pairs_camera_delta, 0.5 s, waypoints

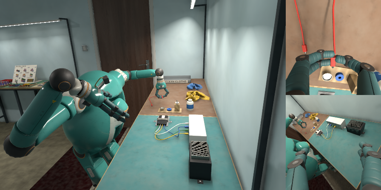R -105 41 738, 59 37 72, 49 55 -68, 126, tips 0 -75 146, 12 74 147, -12 74 147. L 174 24 1676, 15 92 37, 99 -15 -5, 3, tips 0 12 129, 12 -5 129, -12 -12 130. Base. Camera 631, -7 -95 -31

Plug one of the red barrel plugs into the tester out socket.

R: position x=+0 y=+1 z=-1 | L: position x=+0 y=+0 z=-1 grip=-3 thumb thumb_x=+0 thumb_y=-17 thumb_z=-12 index index_x=+0 index_y=+12 index_z=-8 middle middle_x=+0 middle_y=+17 middle_z=-9 | base forward=-7 left=-33 turn_left=+0.0
